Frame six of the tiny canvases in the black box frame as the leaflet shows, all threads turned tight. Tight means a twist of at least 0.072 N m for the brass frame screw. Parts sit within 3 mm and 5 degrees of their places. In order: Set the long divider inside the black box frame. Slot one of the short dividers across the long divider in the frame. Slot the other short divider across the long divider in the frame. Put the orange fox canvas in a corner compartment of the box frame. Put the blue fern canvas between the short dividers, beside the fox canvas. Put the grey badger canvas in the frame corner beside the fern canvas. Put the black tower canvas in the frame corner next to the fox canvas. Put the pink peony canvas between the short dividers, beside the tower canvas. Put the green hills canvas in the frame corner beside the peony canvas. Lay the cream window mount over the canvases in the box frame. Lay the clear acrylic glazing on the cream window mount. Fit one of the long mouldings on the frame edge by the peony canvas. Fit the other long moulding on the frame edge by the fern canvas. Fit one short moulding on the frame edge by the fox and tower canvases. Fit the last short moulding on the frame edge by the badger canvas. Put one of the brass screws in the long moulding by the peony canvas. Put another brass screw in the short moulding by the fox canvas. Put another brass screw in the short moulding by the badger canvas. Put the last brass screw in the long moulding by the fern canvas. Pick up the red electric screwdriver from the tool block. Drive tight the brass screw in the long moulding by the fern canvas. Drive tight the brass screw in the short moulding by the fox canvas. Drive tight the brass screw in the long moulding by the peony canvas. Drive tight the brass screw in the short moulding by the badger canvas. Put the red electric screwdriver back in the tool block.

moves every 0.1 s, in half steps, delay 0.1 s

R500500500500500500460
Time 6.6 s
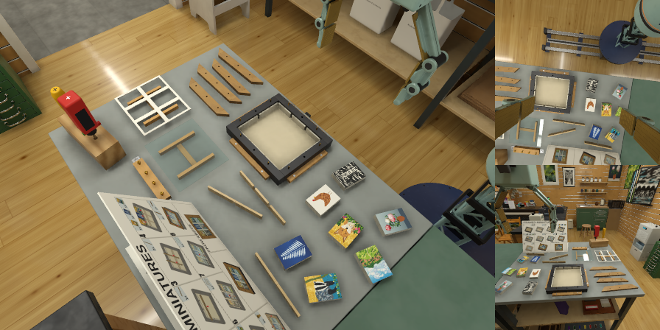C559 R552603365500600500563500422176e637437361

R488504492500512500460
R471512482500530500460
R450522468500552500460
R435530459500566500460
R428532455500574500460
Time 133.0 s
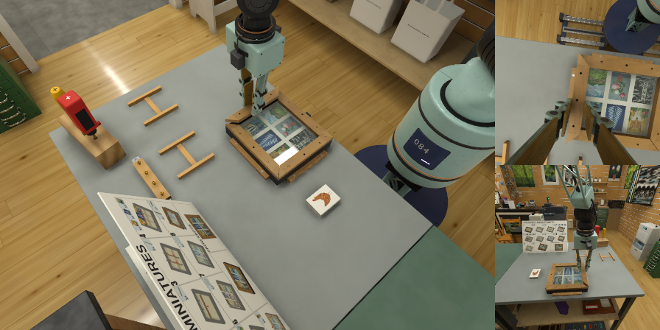C559 R503670404500600501564500423027e579496407

hold
hold
R500506500
R500512500
R500516500
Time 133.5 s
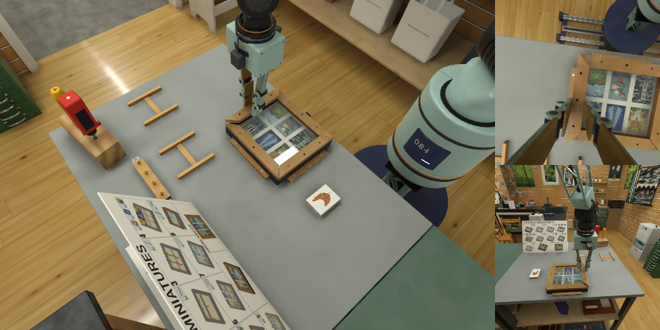C559 R503671404500600500564500423027e579496408

R500516500
R500516500
R500516500
R502510500
hold
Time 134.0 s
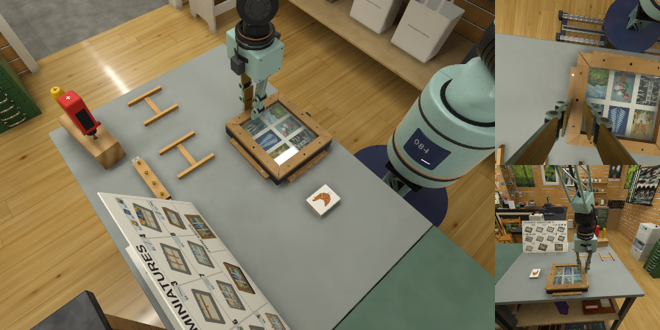C559 R502675404500600500563500423027e576498408

R500504500
hold
R500504500500500500510
R500504500500500500507
hold
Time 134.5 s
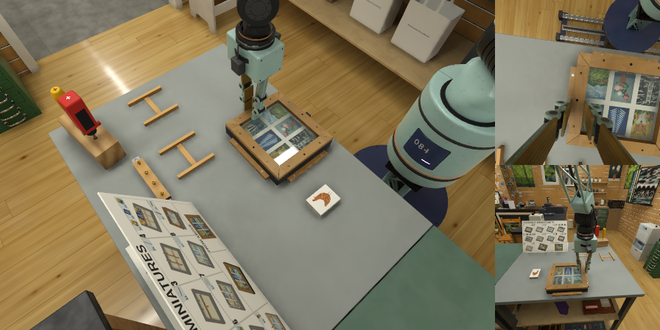C559 R503675404500600500563500423033e576498408

hold
R500494500
R497470497
R489446488
R469446464498500502500
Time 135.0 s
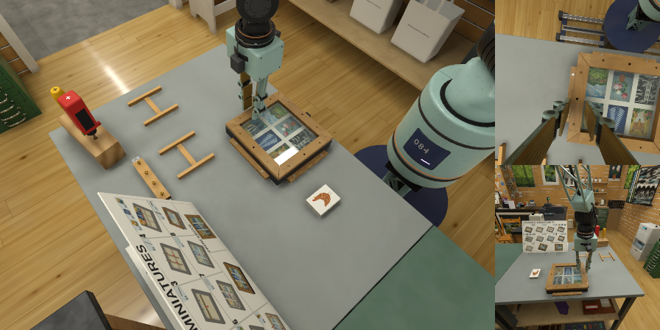C559 R502672403500600500563500423034e577497408

R443466437497500505484
R426488416495500505500
R420498410495500505500
R420502410494500508500
R419502408492500510500
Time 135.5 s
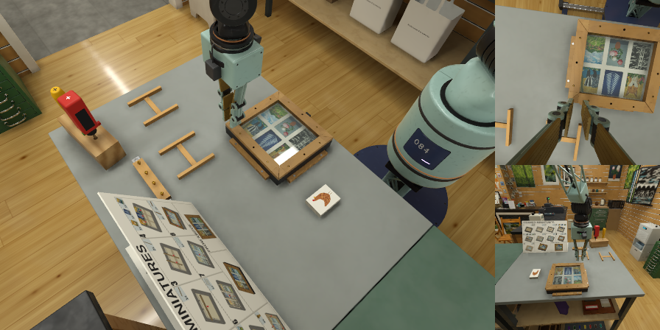C559 R486665385497600498563500423018e576499400

R419500408492500510500
R417500408492500510500
R418502410492500510500
R419500408490500510500
R419502408490500510500
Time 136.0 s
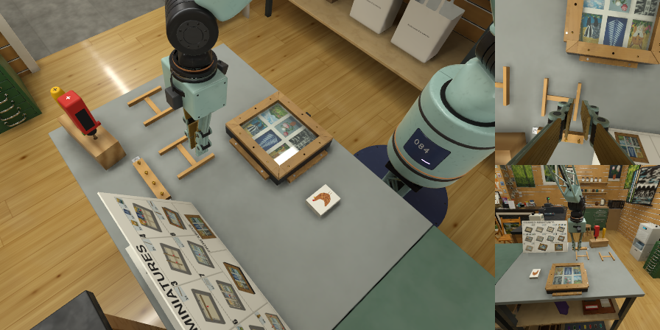C559 R465665362491599494563501422018e565508390

R419502408490500510500
R423510413492500510500
R431522421492500510500
R453538445494500510500
R473550471
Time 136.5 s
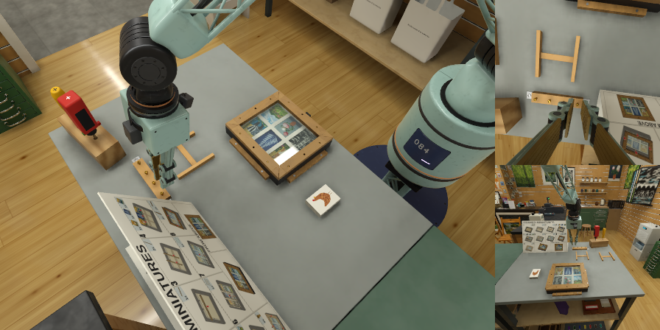C559 R447668340486598489563500422018e555521379

R491538490
R497516497
hold
hold
R498512502498500500497
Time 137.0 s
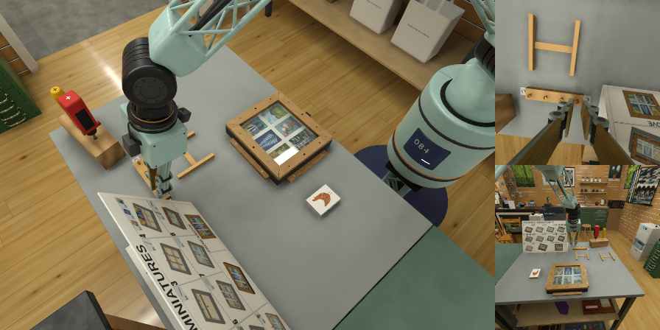C559 R445674338484598488563500422018e552525377

R499522504
R498530502
R500524500
R500514500
hold
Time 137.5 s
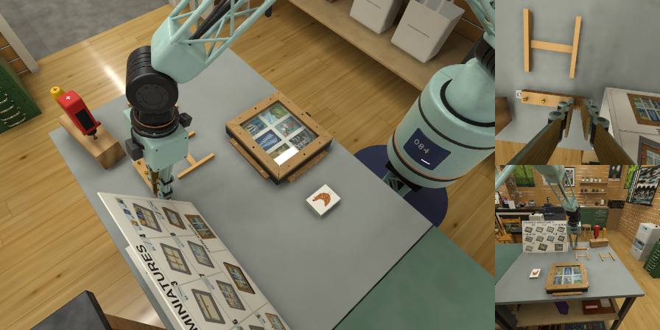C559 R444679339484598487563500422018e550527377

hold
R500498500500500500485
hold
hold
hold
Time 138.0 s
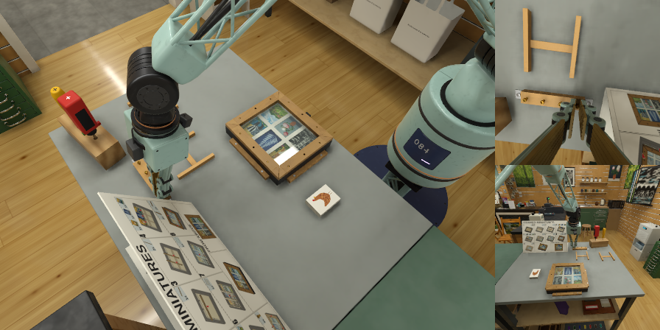C559 R444679339484598487563500422008e550527377

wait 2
R500482500
R500462500
R500436502
R505428503
R526432517
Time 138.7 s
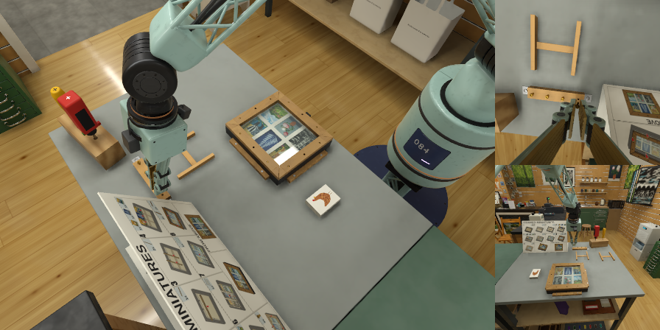C559 R444670339483598487563500422007e553524378

R551446534
R578472552500500500500
R597488564
R604500569
R606500568
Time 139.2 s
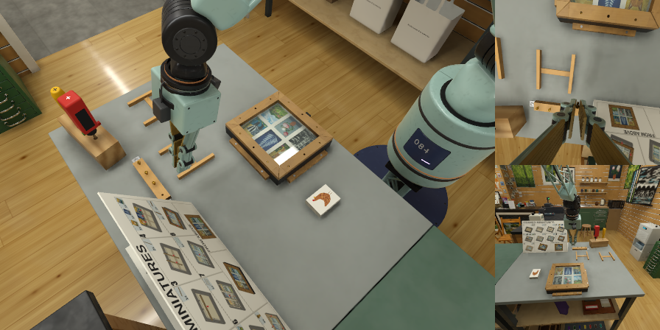C559 R462661350481597486562501422007e567508385

R604500569
R604500569
R606502568
R606502568
R604500569
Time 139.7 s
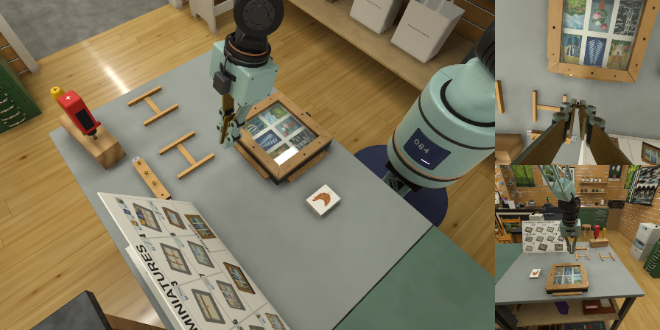C559 R489661368481597486562501422007e583494395

R604500569
R606502568
R605502566
R603502567
R604502569
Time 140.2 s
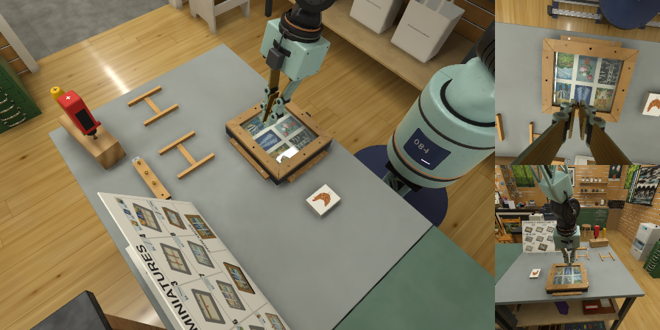C559 R517661386481597486562501422007e600484405

R601502567
R594502563
R572514545
R546526529
R519524512
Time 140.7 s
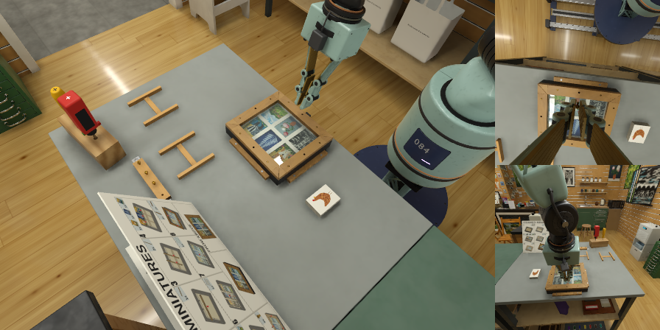C559 R539662401481597486562501422007e614478413

R505512505
hold
hold
hold
R500514500502500502500
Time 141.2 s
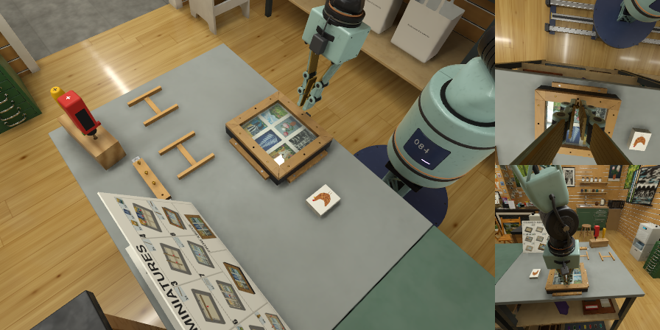C559 R541665402484598487563500422007e612479413

R500526500505500503500
R500522500505500505500
R502508500
R502504500
R498510500
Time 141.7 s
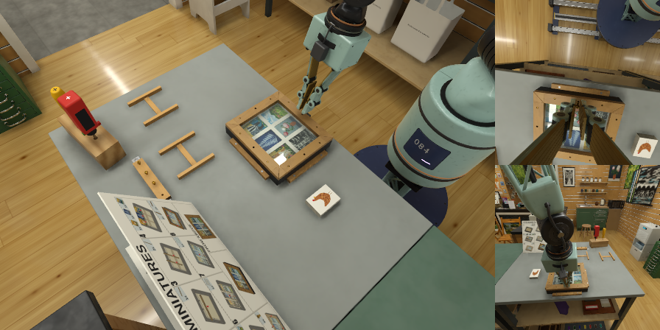C559 R541668402481598490563504422007e609480412

R498512500
R500510500
R502506500
hold
hold
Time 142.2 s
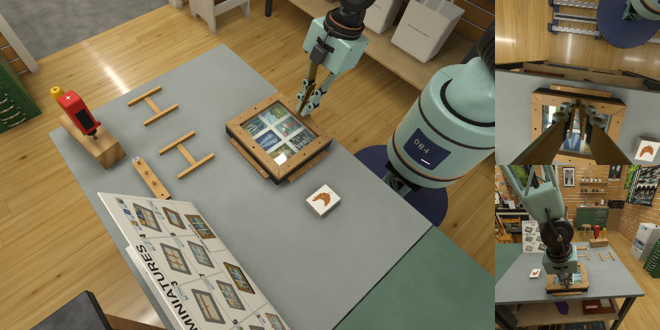C559 R541671402481598490563504422007e606481412

hold
R498510500
R498516500500500500510
R498514500500500500508
hold
hold
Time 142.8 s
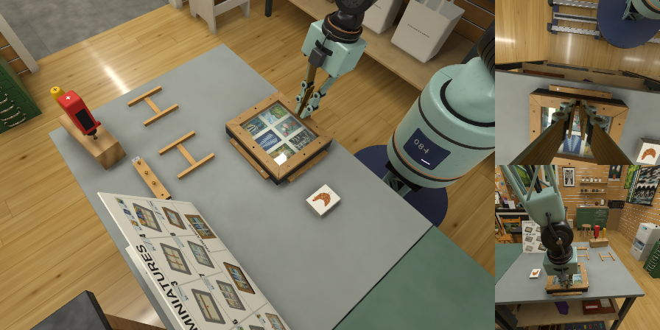C559 R541673402482598490563504422014e604482412

R500496498
R497472497
R490446492
R460446478
R423468460500500498503
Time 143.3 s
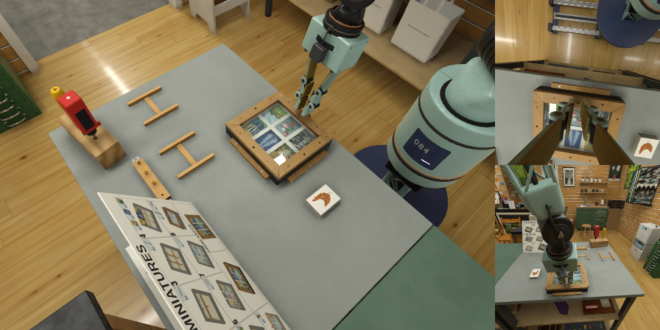C559 R540667401481598490563504422016e610480411

R395490446
R390496441498500498500
R387500438
R387500438
R387500436
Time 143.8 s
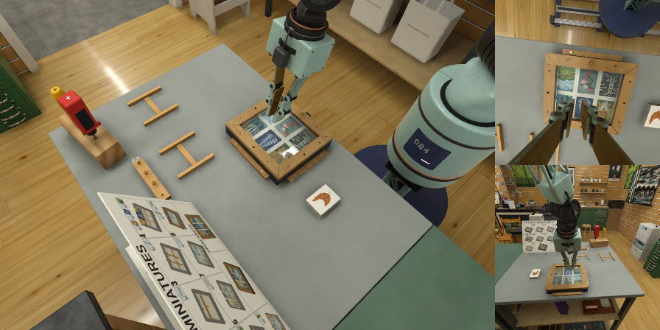C559 R516663389484598490562502422016e599485405

R387500438
R385502436495500503500
R385502438
R385502438
R389500437
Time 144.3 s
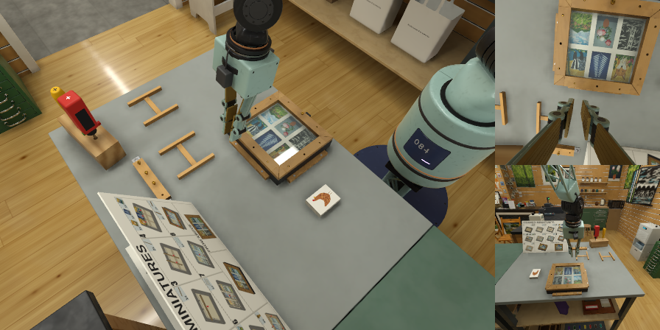C559 R486662373485598489562501422019e581496397

R387502438
R385502436
R385502436
R387504438495500505500
R399518443
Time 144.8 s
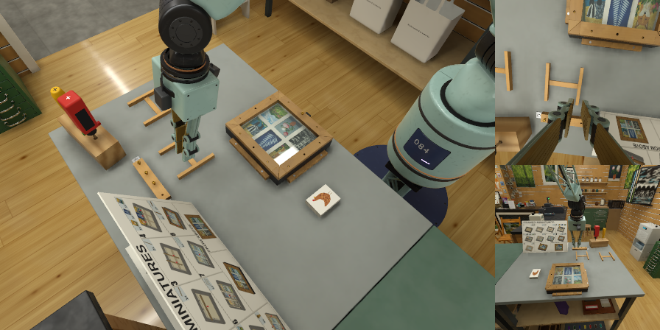C559 R457662357485598489562501422019e563510388

R413534452
R439552467497500505500
R465560483
R488544492
R497518497
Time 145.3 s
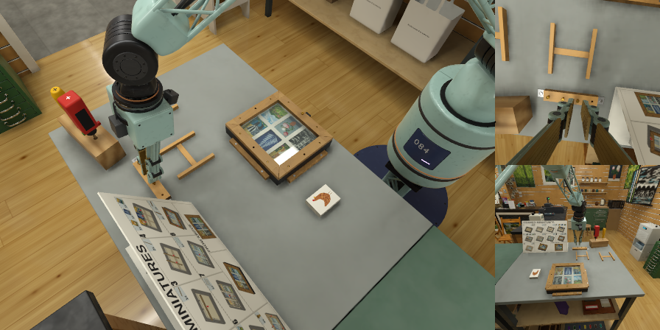C559 R438671347486598488562500422019e548527382

R500502500
hold
hold
hold
R502512500500500500497
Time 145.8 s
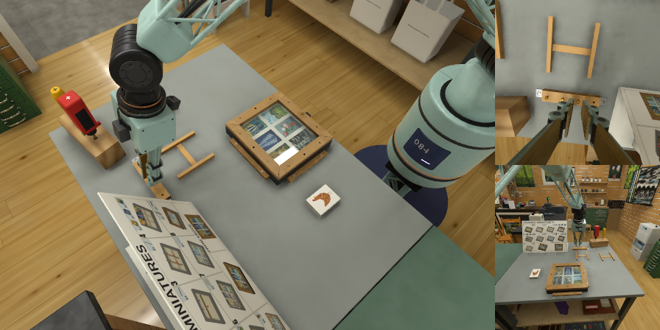C559 R438674346484598487563500422019e548528382

R502524500
R502528500
R500522500
R500512500
hold
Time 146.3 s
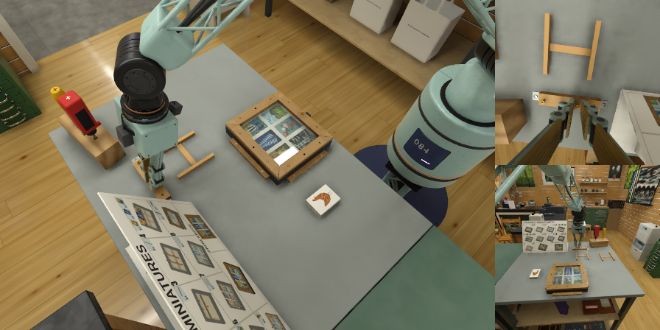C559 R438678346484598487563500422016e547529381

hold
R500500500500500500484
hold
hold
hold
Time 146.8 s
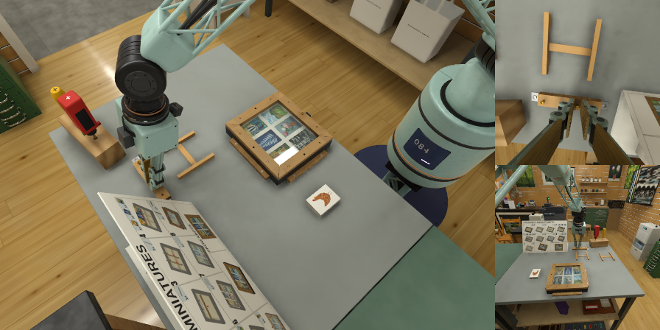C559 R438679346484598487562500422012e546530381

hold
hold
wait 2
R500482500
R500460500
R500436500
